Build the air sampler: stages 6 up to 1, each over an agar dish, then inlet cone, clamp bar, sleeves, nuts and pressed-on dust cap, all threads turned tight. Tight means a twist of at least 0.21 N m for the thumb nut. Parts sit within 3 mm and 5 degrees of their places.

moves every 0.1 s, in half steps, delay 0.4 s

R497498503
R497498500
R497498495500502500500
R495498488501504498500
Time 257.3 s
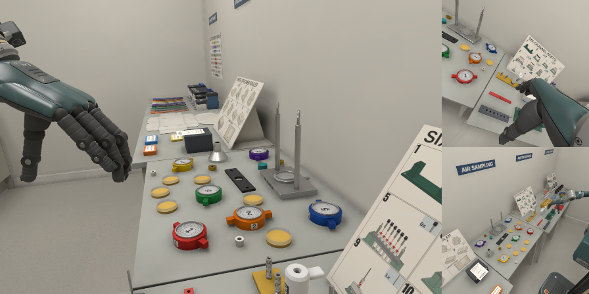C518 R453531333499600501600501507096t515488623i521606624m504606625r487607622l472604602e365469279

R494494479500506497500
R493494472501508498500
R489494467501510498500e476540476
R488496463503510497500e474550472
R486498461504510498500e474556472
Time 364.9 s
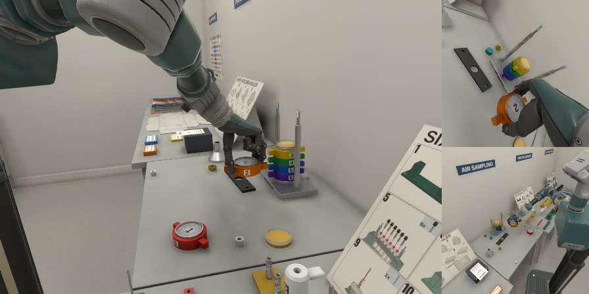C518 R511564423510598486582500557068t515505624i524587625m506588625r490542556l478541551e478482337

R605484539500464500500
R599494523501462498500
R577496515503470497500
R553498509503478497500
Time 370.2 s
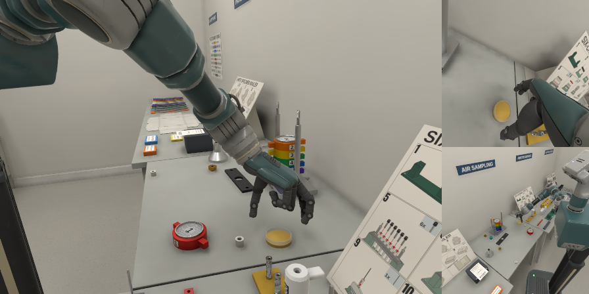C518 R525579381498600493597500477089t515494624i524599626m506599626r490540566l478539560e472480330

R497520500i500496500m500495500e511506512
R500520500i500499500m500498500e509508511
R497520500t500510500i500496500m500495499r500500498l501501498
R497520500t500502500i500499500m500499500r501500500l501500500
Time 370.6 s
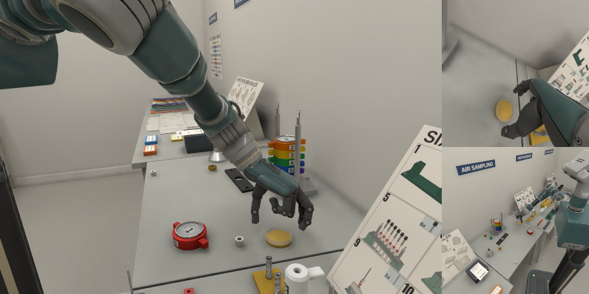C518 R525583381498600493597500477079t515499624i524593626m506594625r490540566l478539560e473481332

R497520500t500509500i500495500m500495500r500500498l501500499
R497518500t500496500i500502500m500502501r500500501l500500501
R497514500m500502500
hold
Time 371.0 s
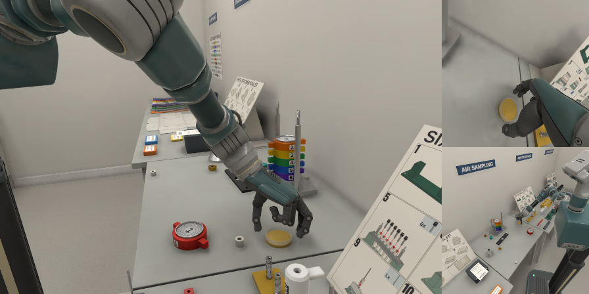C518 R525588381498600493597500477070t515505625i524590626m506589625r490540566l478539559e475483334

Rt500496500
Rt501495500
hold
Rt501500500i500499500m500497500
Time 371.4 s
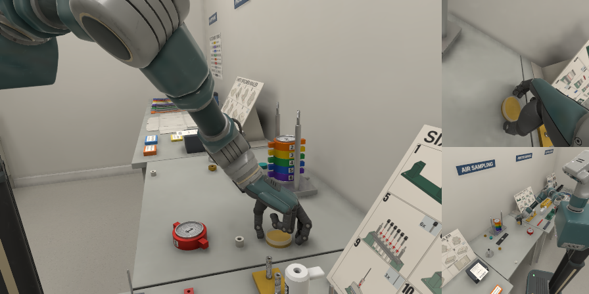C518 R525592381498600493597500477065t515508625i524588626m506588626r490540566l479539559e476485336

R496496502t500508500i500493500m500492500
R496490502t500511500i500489500m500488500
R497488500t500510500i500489500m500489500
Rt500502500i500499500m500498500
Rt500506499i500499499m500498499r500500498l500500499
Rt501512498i499497499m500496498r500500497l501500497
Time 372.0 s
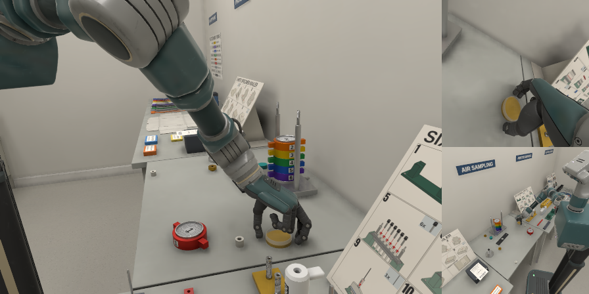C518 R525592381498600493597500477061t515509625i524585626m506585625r490540566l479539559e476485336

Rm500494498
R499494502t501512499i499493500m500492499r500500497
R499480502t500512499i500492500m500491499r500500497l501500498
R496460505l500500498
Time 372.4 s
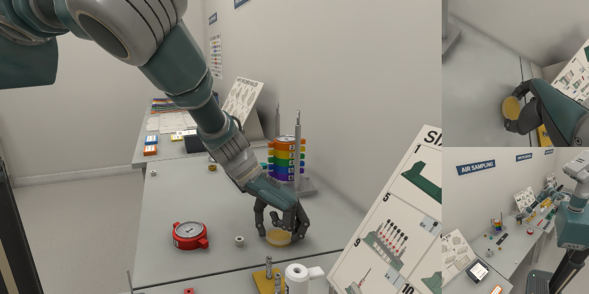C518 R525591381498600493597500477051t515514625i524580625m506580625r490540565l479539559e476484335

R494436522500496500500t500513498i500494499m500493499r500500497l500500498
R491416543500492500500l500500498
R489414570500488500500r500501497l500501498
R487424587500484500500
